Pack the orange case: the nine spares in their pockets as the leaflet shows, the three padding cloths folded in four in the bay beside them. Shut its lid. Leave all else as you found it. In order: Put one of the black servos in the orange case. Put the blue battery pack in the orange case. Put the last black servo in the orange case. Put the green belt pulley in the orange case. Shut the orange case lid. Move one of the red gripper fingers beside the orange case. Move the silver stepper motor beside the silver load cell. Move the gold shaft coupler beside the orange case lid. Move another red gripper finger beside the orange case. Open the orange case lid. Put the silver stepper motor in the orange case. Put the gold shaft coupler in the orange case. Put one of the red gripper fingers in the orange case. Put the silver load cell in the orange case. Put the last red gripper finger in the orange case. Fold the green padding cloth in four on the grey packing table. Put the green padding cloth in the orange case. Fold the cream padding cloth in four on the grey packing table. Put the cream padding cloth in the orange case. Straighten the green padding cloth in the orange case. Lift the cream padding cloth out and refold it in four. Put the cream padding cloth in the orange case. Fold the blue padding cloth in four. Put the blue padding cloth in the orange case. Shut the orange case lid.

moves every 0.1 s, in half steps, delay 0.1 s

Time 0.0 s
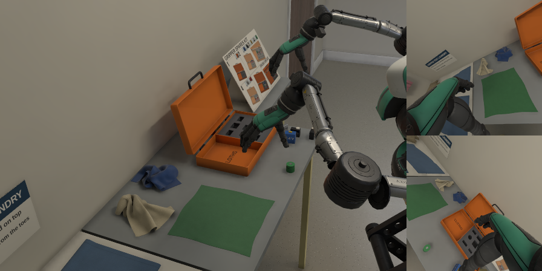C531 R564665629501600500400501508096t515488623i521606624m504606625r487607622l472604602e669641630 L531677532500600500600500492096t515512623i521394624m504394625r487393622l472396602e568649448

hold
B502497495
B507488482
B514475464
B521463448
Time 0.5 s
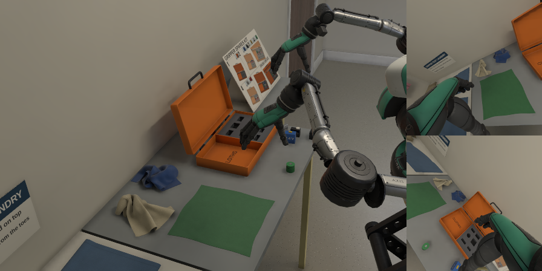C531 R567664633501600501401501511096t515488623i521606624m504606625r487607622l472604602e670641631 L531677538500600501599500489096t515512623i521394624m504394625r487393622l472396602e566649451

B525455437
L497502512 B527450431
B526450430
B524454434
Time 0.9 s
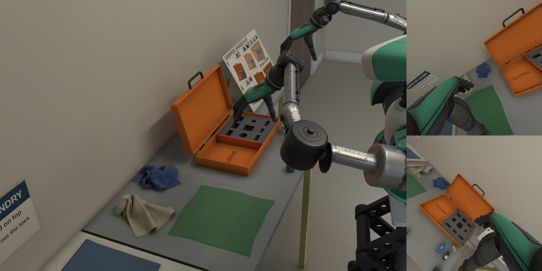C531 R582666669501600500404501529096t515488623i521606624m504606625r487607622l472604602e683641645 L529678581500600500596500472096t515512623i521394624m504394625r487393622l472396602e550649484

B520462445
B515473460
B509486479
hold
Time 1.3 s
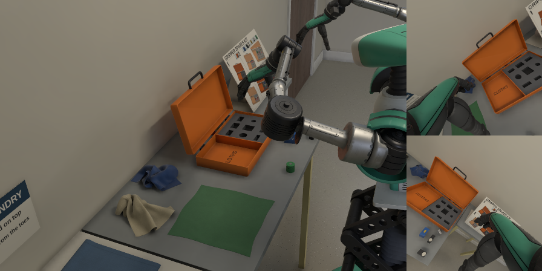C531 R599666692501600499409501542096t515488623i521606624m504606625r487607622l472604602e697641655 L535678612500600500591500459096t515512623i521394624m504394625r487393622l472396602e541649517

hold
hold
hold
hold
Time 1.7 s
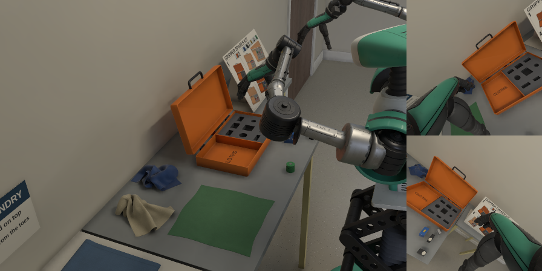C531 R599665691501600500409501542096t515488623i521606624m504606625r487607622l472604602e698641656 L535677611500600501591500458096t515512623i521394624m504394625r487393622l472396602e540649520

hold
hold
hold
hold
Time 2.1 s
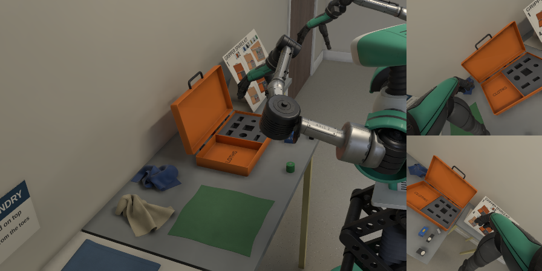C531 R599665692501600500409501542096t515488623i521606624m504606625r487607622l472604602e698641656 L535677612500600500591500458096t515512623i521394624m504394625r487393622l472396602e540649520

hold
R501498502 L501496502
R502484501e498512514 L502482501e497518510
R503464497e495514526 L502464499e499528518
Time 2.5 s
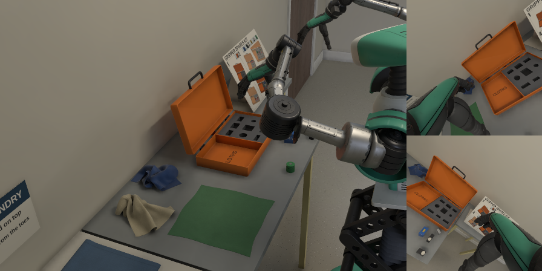C531 R599665692501600500409501542096t515488623i521606624m504606625r487607622l472604602e698641656 L535677612500600500591500458096t515512623i521394624m504394625r487393622l472396602e540649520

R502448499501500502500e492508531 L502448499502500501500e504524524
R502446499e488496528 L502446499e510512524
R502452501e488486522 L502454501e513504520
R498460499e489482518 L499462502e515504521
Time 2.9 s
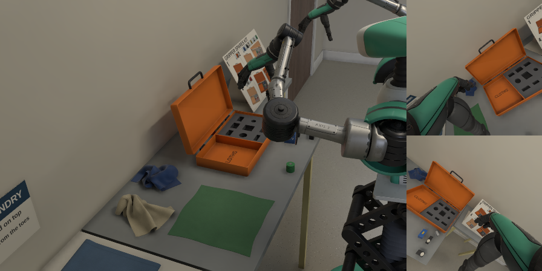C531 R600655691500600500409500542096t515488623i521606624m504606625r487607622l472604602e696643661 L535666612500600501591501459096t515512623i521394624m504394625r487393622l472396602e541653524

R496472501e492476512 L496472501e516508519
R496486501501500498500e496482507 Le515522521
hold
hold
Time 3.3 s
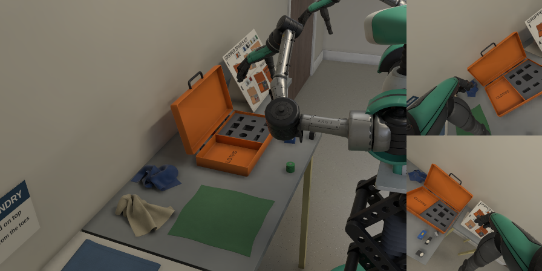C531 R599650691501600500409501542096t515488623i521606624m504606625r487607622l472604602e695639663 L535662612500600501591500459096t515512623i521394624m504394625r487393622l472396602e544655527

hold
hold
L500498500
E507505
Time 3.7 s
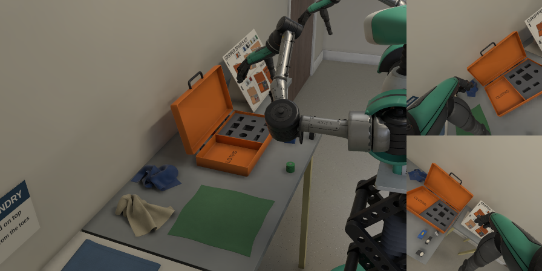C531 R599650691501600500409501542096t515488623i521606624m504606625r487607622l472604602e695639664 L535662612500600501591500459096t515512623i521394624m504394625r487393622l472396602e544656528

R500498500 E529523
E559547
E585566
E591571
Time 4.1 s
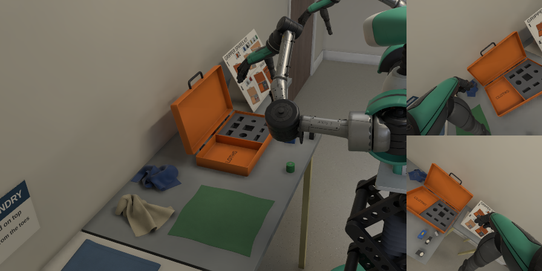C531 R599650691501600500409501542096t515488623i521606624m504606625r487607622l472604602e695639664 L535662612500600501591500459096t515512623i521394624m504394625r487393622l472396602e544656528

E573557
hold
hold
hold
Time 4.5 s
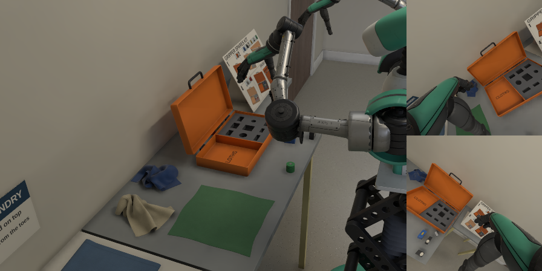C531 R599650692501600500409501542096t515488623i521606624m504606625r487607622l472604602e695639664 L535662612500600501591500459096t515512623i521394624m504394625r487393622l472396602e544656528

hold
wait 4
Ri501500500r500492501l500499501
Ri502500500m501500500r500462496l502480507
Rm502500500r502437471l505448499
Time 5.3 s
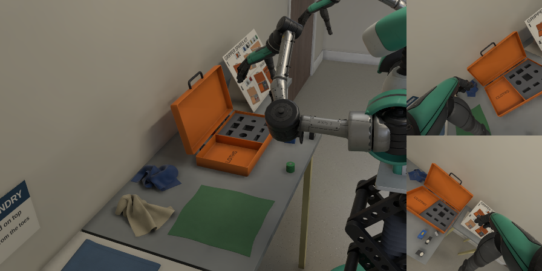C531 R599650691501600500409501542096t515488623i521606624m504606625r487605622l472604602e695639664 L535662612500600501591500459096t515512623i521394624m504394625r487393622l472396602e544656528

Ri502500500m502500500r502445450l507437472
Rr502472451l505457452
Rr501495472
Rl500500481
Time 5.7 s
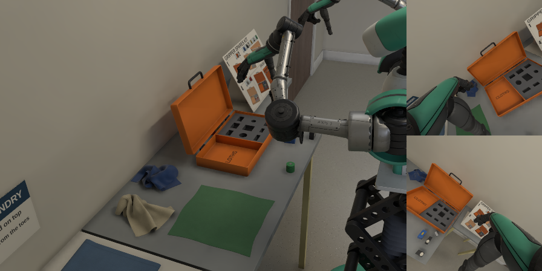C531 R599650691501600500409501542096t515488623i524605624m506606625r490540577l479539580e695639664 L535662612500600501591500459096t515512623i521394624m504394625r487393622l472396602e544656528

Rr500500497
R500504497t500505501i500492501m500494500r500500498l501500498
R501514496t500511501i500486501m500489500
R501530493t500511501i500486501m500488500
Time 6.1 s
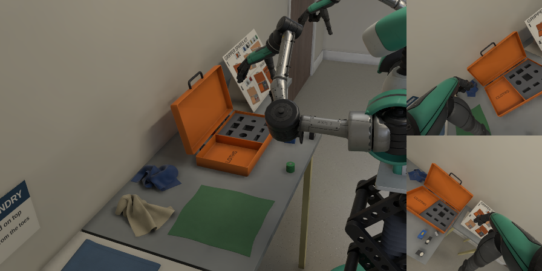C531 R599650691501600500409501542096t515489623i524604625m506605625r490540567l478539561e695639664 L535662612500600501591500459096t515512623i521394624m504394625r487393622l472396602e544656528

R500546487t500513500i500489500m500488500
R499564483t500512500i500489500m500488500
R501578480t500513500i500489500m500488500
R500586479t500513500i500489500m500488500
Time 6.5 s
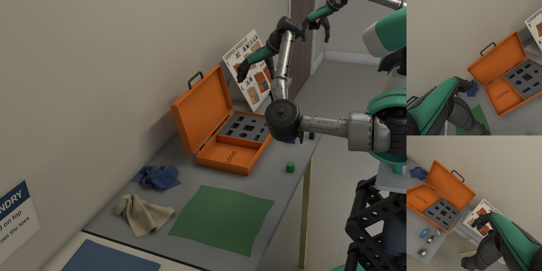C531 R599659689501600500409501542069t515504624i524587626m506590625r490540566l479539560e699637660 L535662612500600501591500459096t515512623i521394624m504394625r487393622l472396602e544656528

R500588479t500512500i500494500m500488500
R498588477499498502500t500509500i500495500m500495500
R499590476t500502500i500496500m500495500
R501588477t500502500
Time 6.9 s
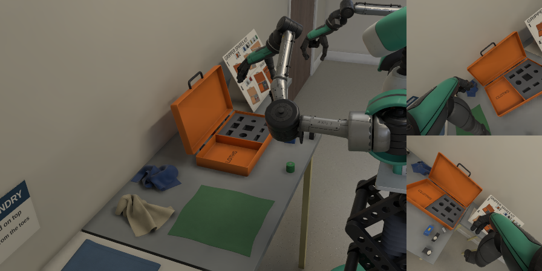C531 R599677685501600500409501542043t515519624i524576626m506576625r490540566l479539560e704634656 L535662612500600501591500459096t515512623i521394624m504394625r487393622l472396602e544656528

R501588477t500505499i500496499m500495499r500500499l500500499
R500588479t500501500i500499500m500499500
R498588477
R498588477
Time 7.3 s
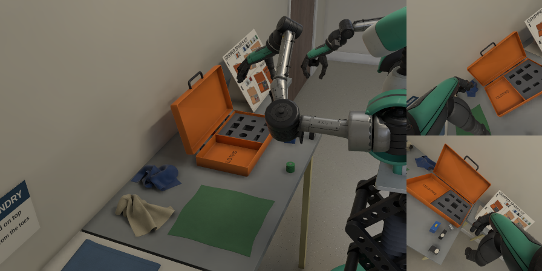C531 R599695680501600500409501541035t515522624i524572625m506572625r490540566l479539559e704633655 L535662612500600501591500459096t515512623i521394624m504394625r487393622l472396602e544656528

R500588479t500499500r500500501
R501588477
R500588479
R500588479
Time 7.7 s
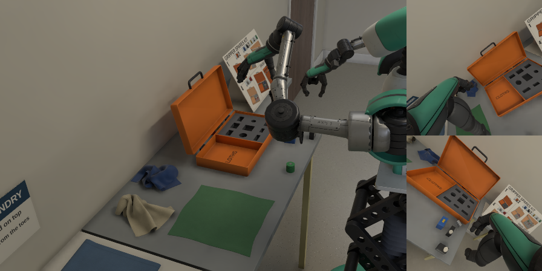C531 R599713676501600500409501541038t515520624i524573626m506573625r490540566l479539559e701635659 L535662612500600501591500459096t515512623i521394624m504394625r487393622l472396602e544656528

R500588479
R500582479
R500572482
R499558486
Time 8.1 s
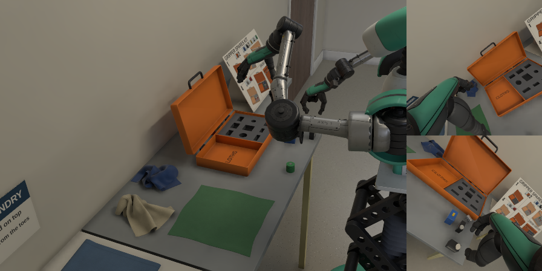C531 R599731671501600500409501541038t515520624i524573626m506573625r490540566l479539559e696641663 L535662612500600501591501459096t515512623i521394624m504394625r487393622l472396602e544656528

R499540489
R501522493499500502500
R501508498
hold
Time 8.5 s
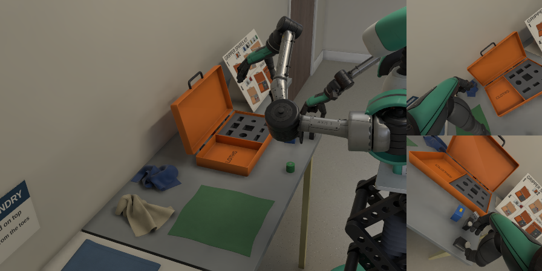C531 R599740669500600499409501541038t515520624i524573626m506573625r490540566l479539559e693646666 L535662612500600501591500459096t515512623i521394624m504394625r487393622l472396602e544656528

hold
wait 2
R498504499
R498512499
R501522498501500498500
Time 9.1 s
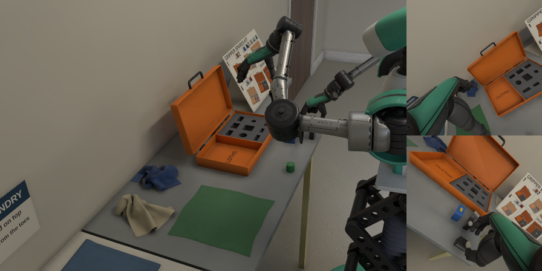C531 R599741669500600499409500541038t515520624i524573626m506573625r490540566l479539559e693646666 L535662612500600501591500459096t515512623i521394624m504394625r487393622l472396602e544656528

R501530498
R500534497
R498534499
R498526499
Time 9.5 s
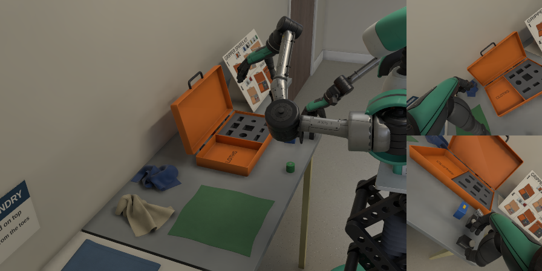C531 R599746669501600500409501541038t515520624i524573626m506573625r490540566l479539559e691649667 L535662612500600501591500459096t515512623i521394624m504394625r487393622l472396602e544656528

R501518498503500500500
R501508498
hold
hold
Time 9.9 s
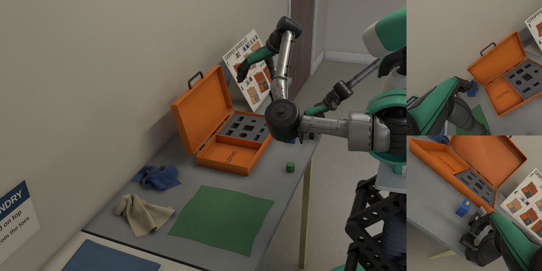C531 R599751669501600501409501541038t515520624i524573626m506573625r490540566l479539559e689652668 L535662612500600501591500459096t515512623i521394624m504394625r487393622l472396602e544656528

hold
Rt500504500i500494500m500495500
hold
Rt500504500i500494500m500495500
Rt500504500i500494500m500495500
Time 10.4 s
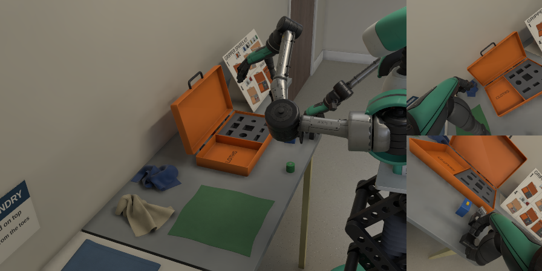C531 R599751668501600501409501541030t515523624i524568626m506569625r490540566l479539559e689652668 L535662612500600501591500459096t515512623i521394624m504394625r487393622l472396602e544656528

Ri500494500m500495500
Rt500504500i500494500m500495500
Rt500504500i500494500m500495500
Rt500504500i500493500m500495500
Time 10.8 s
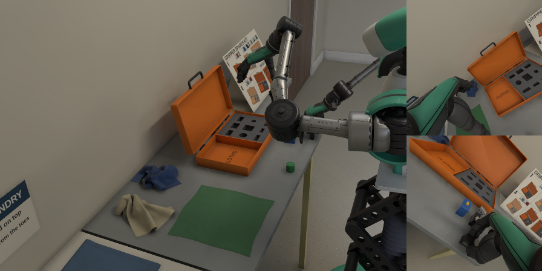C531 R599751669501600501409501541020t515527624i524561626m506563625r490540566l479539559e689652668 L535662612500600501591500459096t515512623i521394624m504394625r487393622l472396602e544656528

Rt500499500i500498499m500495500
Rm500495500
R500500500t500506499i499495499m500499499r500500499
Rt501513497i499493499m500498498r500500497l500501498
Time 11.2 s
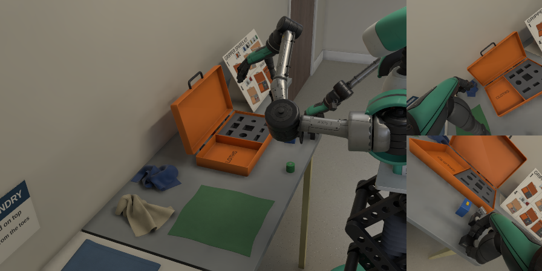C531 R599750669501600501409501541018t515526625i524559625m506559626r490540566l479539559e689652668 L535662612500600501591500459096t515512623i521394624m504394625r487393622l472396602e544656528

Rt501518495i498491497m500496497l501500497
Rm500494497r500500497l501501497
Rt502516496i498490497r500500497l501501498
Ri498490497m500493497r500500497l501500498
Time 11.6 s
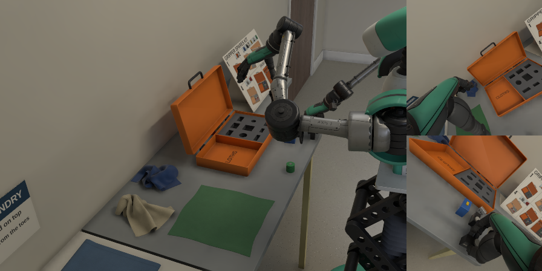C531 R599751669501600501409501541015t514529624i524558626m506560625r490540563l479540556e689652668 L535662612500600501591500459096t515512623i521394624m504394625r487393622l472396602e544656528

Rr500500497l500500498
hold
Rt503516496r500501497l500500498
hold
Rr500501497l500501498
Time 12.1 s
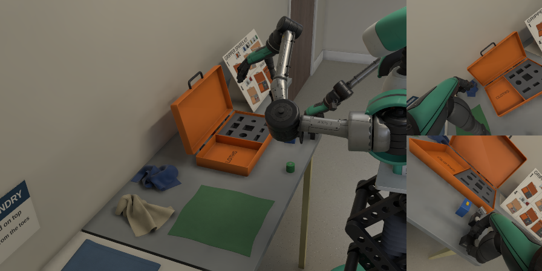C531 R599750669501600501409501541015t514528624i524557626m507559625r490540559l479540553e689652668 L535662612500600501591500459096t515512623i521394624m504394625r487393622l472396602e544656528

hold
R500494500
R500486500m499494498r500501499l500501499
R500472500
R500462500
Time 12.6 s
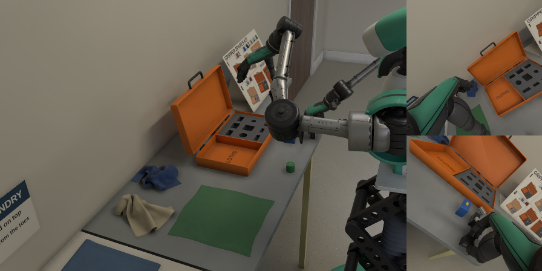C531 R599749669501600501409501541015t515528624i524558626m507559625r490541557l478541552e690651668 L535662612500600501591500459096t515512623i521394624m504394625r487393622l472396602e544656528

R500452500i498490496r499502499
R500446500
R492448504
R479456509
